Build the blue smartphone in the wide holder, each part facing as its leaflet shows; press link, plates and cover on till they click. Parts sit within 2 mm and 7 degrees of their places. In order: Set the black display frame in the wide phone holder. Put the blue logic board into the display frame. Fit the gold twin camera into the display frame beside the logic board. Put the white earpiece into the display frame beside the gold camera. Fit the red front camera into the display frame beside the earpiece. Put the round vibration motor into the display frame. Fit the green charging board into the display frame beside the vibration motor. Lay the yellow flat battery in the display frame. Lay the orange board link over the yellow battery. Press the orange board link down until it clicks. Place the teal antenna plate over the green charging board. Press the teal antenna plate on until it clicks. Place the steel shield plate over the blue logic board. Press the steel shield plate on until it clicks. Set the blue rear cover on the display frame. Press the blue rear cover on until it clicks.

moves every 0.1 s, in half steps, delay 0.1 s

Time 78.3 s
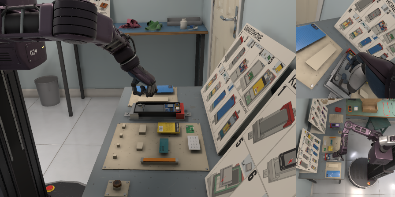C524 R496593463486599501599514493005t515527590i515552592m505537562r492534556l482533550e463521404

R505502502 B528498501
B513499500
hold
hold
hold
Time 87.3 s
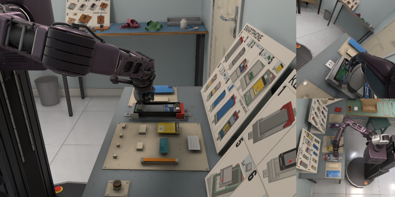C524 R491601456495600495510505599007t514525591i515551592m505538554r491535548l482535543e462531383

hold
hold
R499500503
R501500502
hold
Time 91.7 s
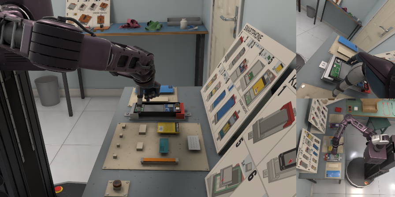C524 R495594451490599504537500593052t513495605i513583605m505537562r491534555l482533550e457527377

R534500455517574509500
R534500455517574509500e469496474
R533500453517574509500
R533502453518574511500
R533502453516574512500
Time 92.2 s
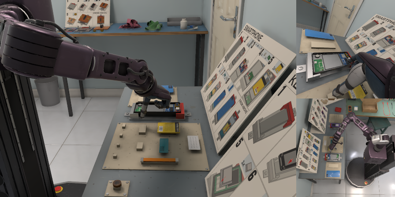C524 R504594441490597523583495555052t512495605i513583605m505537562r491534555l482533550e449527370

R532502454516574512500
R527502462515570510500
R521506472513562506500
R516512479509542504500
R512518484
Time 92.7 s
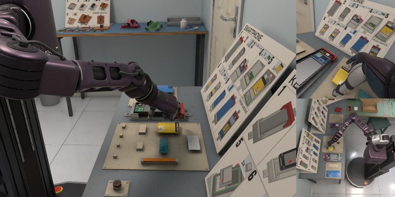C524 R511595431500592539600500501052t512495605i513583605m505537562r491534555l482533550e443536367

R507518492
R503514498
hold
hold
hold
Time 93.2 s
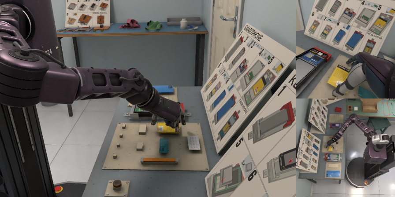C524 R513598429503591540600500493052t512495605i513583605m505537562r491534555l482533550e443538367

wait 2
R497510502
R497518502
R498520504
R499512503
R499506503
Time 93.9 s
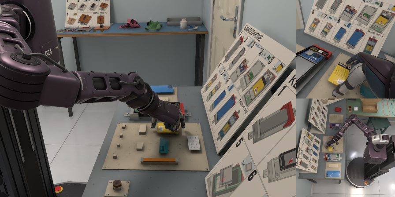C524 R513601429503591540600500493052t512495605i513583605m505537562r491534555l482533550e443540368

hold
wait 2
Rt500504500i500494501
hold
Rt500504500i500495500
Rt500503500i500497500
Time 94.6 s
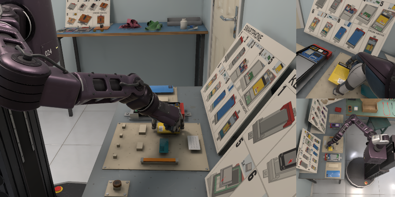C524 R513602429503591540600500493047t513498605i513579606m505537562r491534555l482533550e443540368

Rt500503500i500497500
Rt500503500i500496500
Rt500499500i501500500
Rt500505500i500496500m500500499r500500499l500500499
Rt500509501i500492501m500500497r500500497l501500498
hold
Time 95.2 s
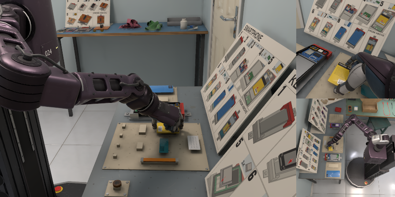C524 R513602429503591540600500493042t513501605i513576605m505537561r492534555l482533550e443540368

Rt501509500i501491500m500500497l501500498
Rm500500497r500500498l501500498
Rr500500498
Rm500500497r500500498l500500498
hold
R499496503m500500498r500500498l500500498
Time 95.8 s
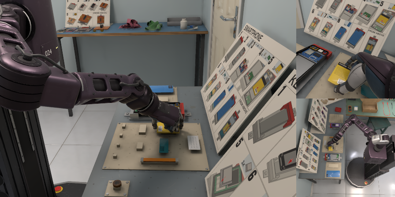C524 R513602429503591540600500493042t513502604i513575605m505537556r492534551l483533546e443540368

R497476506
R494456515m500501498r500501498l500501498
R483454544494500501500e518480508
R474468577487500501500e542490525
R466484602481500504500
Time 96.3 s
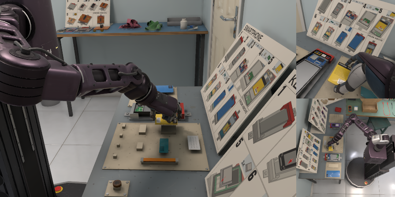C524 R511596434502592538600500493042t513502604i513575605m505538553r492535548l482534543e443538368

R465494605481500504500i500491500r500501499l500501499
R467498597483500503500
R470500581485500502500
R480502557489500501500
R486504536
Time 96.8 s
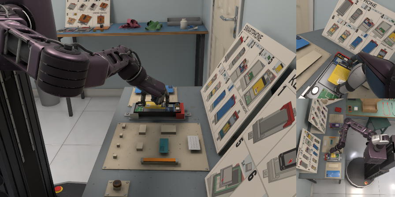C524 R504595455501597525600501492042t513502604i513575605m505538553r492536547l482535543e458540380

R494506517
R497506506
hold
hold
hold
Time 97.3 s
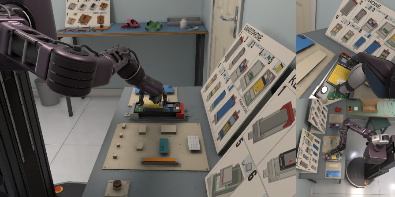C524 R502596458500597524600502493042t513502604i513575605m505538553r492536547l482535543e461542384

hold
hold
R499508503497500499500
R499514503495500498500e507500508
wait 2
R501500502
hold
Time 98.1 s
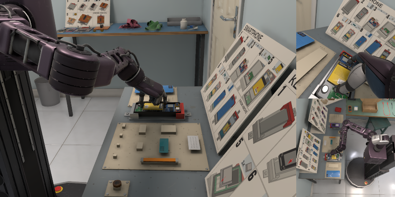C524 R502598458501598522600501493042t513502604i513575605m505538553r492536547l482535543e462542385

R502500503
R502498503
R502498503
hold
hold
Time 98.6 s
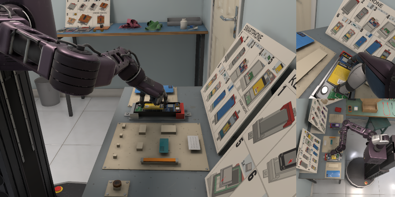C524 R503598458501598522600501493042t513501604i513574605m505538553r492536547l482535543e463542385

R498500501
hold
hold
hold
Rt500509501i501493501
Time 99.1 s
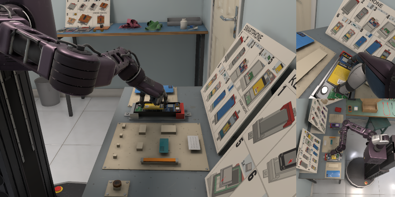C524 R503598458501598522600501493042t513501604i513574605m505538553r492536547l482535543e462542385

Rt500504500i500497500
Rt500499500i499500500
Rt500497500i500502500
Rt500496500i500504500
hold
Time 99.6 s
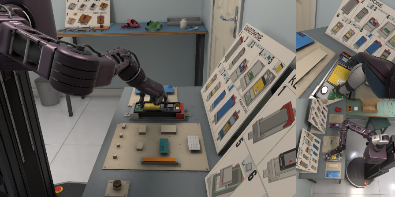C524 R503598458501598522600501493045t513499604i512576605m505538553r492536547l482535543e462542385

Rt500499500i500503500m500499503r500500501l500499503
Rt500501500m500499504
Rm500499506r500499505l501498503
R498490501l501499502
R498476501r500499504l501499502
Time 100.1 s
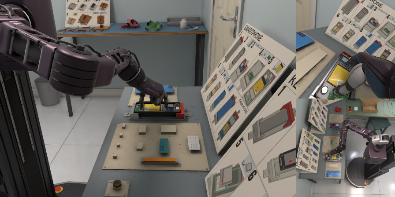C524 R503598458501598522600501493048t513498604i513580606m505536557r492535549l482534545e462542385

R499472503m500500502l500500502
R499482503498498501500m500500502r500500502l500500502
Rm500500502l500500502
Rr500500502
Rl500500501
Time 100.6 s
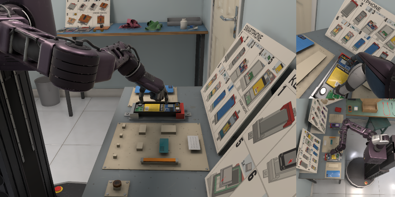C524 R503594458500598521600501493047t513498604i513580606m505536561r492534554l482533549e463540385

Rm500500501
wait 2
Rt500495500i501506498m500501505r500499501
Rt500485496i502517493m499513522r499502515l501499506
Rt499478491i504523489m498543534r497522536l499508527
Rt498478487i504523487m499561524r497561536l495538537
Rt498485488m499556505r498572515l491568516
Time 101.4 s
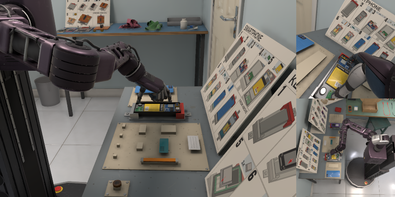C524 R503594458500598521600501493076t513484601i515596599m504550587r491537574l483532560e463540385

Rt501493493m500532495r501552495l494561494
Rt501497497m500516494r501522491
Rt501499499r500508495
R498500497t500503503i500491507m500494506r500493506l502496504
R499500470t500511509i500486510m500489509r500488509l502495505
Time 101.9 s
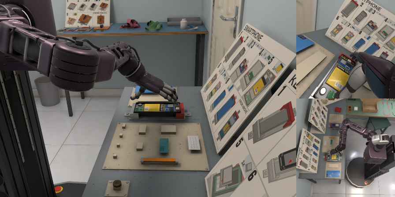C524 R503594458500598521600501493081t512469590i517610590m503609592r489610589l475602574e463540385

R499500438501498497500t500511508i500492505m500489508
R500500406t500509506i500494504l500496503e430486429
R499500388501496497500t500502501i500496502m500499500e414478422
R500500378501496497500t501513505i500487505m500495501e404476423
R501502375500496496500t500498499i500499501m500499501e403478433
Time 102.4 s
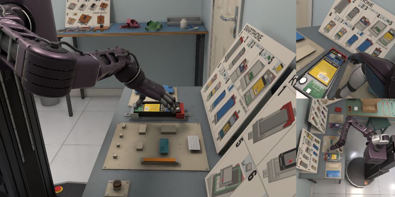C524 R503594442501598522600500495081t512481599i517597600m503598601r490598598l477593582e451537373

R501502375502498495500t500501500m500501500e404478444
R500502374501496497500t500512503i500496501m500496501
R501500375501496497500t500499500i500502499m500501500l499503498
R502502377501496497500m500501500
R500502383500498496500t500492497l500502498
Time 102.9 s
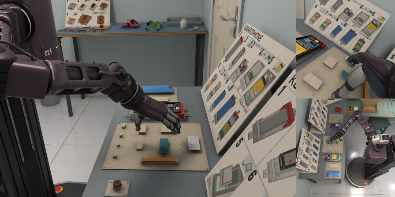C524 R503595413503597523600497498081t513490602i517591602m503594602r489598598l477593582e430532361

R500506394501498497500
R500514427501498497500
R502520462
R500520488
R500512500
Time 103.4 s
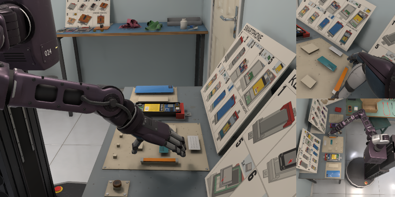C524 R504597391505597524600495500081t513482599i517596600m503597601r489598598l476595580e421531358

R499506503
hold
hold
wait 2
R499508503
R500518504
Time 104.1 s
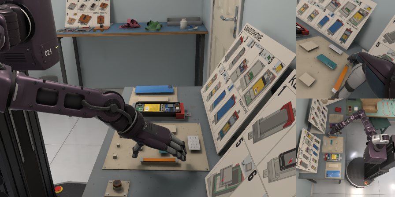C524 R504599391505597524600495500081t513482599i517596600m503597601r489598598l476595580e421531358

R500520504
R502514503
hold
hold
hold
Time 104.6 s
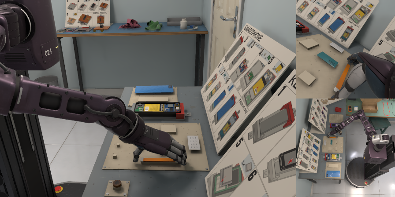C524 R504602391505597524600495500081t513482599i517596600m503597601r489598598l476595580e422533358

Rt500504503i500494504m500495503r500495503l500495504
Rt500505503i500493504
Rt500507503i500493503m500495502r500495503l500495504
R499500503i500498501m500499500r500495502l500496503
Rt500509503i500497501m500499500r500494501l500495503
Rt500507502m500498500r500495501
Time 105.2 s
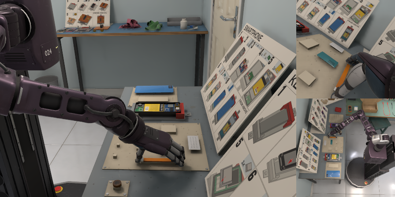C524 R504602391505597524600495500081t513488603i517589604m503592604r490591601l476589585e422533358

Rt500505502m500497501
Rm500496501
Ri500499501m500494502r500498500
Rt500505502i500498501l500499500
hold
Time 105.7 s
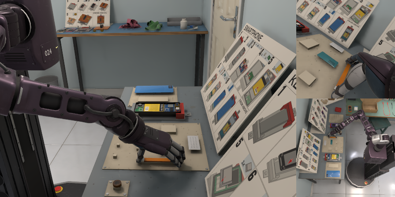C524 R504602391505597524600495500081t513490603i517587605m503593604r490585602l476585587e422533358

hold
R498474513t499504501i500501500m501497501
R498452529t499503501
R498450565t499504501m501495501e510486501
R497472600m500494501
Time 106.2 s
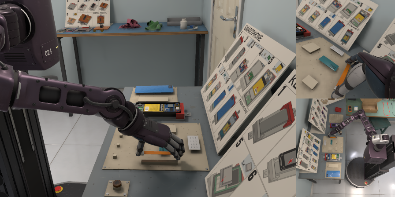C524 R504597394505597524600495500081t512490603i518586605m504593604r490585602l476584587e422532358

R497492624500498500500i500499500
R495498629t500505501
R494500632t500504502i500501500m500496501
R494500632t500503501i500504499
R495500629m501497501e586522546
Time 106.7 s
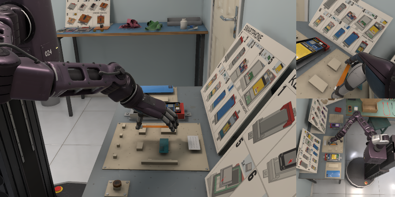C524 R503595423505597524600495501081t512490603i518583606m503593604r490585602l476584587e433534362

R494500627t500504501m501495500
R495498625500498500500t499505501m500495501
R494500616i500499500
R497502592t500506502i500498501m500494502r500498500l500499501
R498504561t500505501
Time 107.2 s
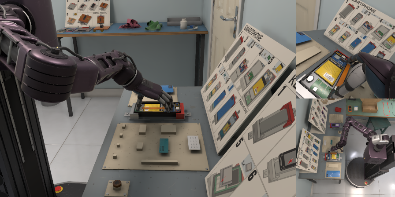C524 R502595451505597524600495501081t512490603i518585605m503593604r490585602l476584587e453540375

R498506529t500504501i500501500e519506521
R497506511i500501500
R498506504m501495501
hold
hold
